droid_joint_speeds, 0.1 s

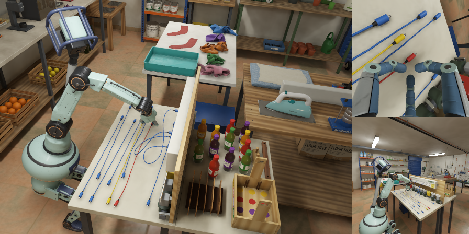R joints -5 7 96 37 63 -39, 485 178 53, 3 55 -83, 89 36 28, 21, tips 0 -18 132, 16 9 133, -16 9 133. Torso joints 30. Base. Camera 792 -1214 1165, -9 79 -60, 98 17 8

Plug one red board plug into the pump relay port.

[-0.01, 0.01, 0.01, 0.00, -0.02, 0.00, 0.85, 0.000, 0.000, 0.000, 0.000, 0.000, 0.000, 0.000, 0.000, 0.000, 0.000, 0.000, 0.000, 0.00]
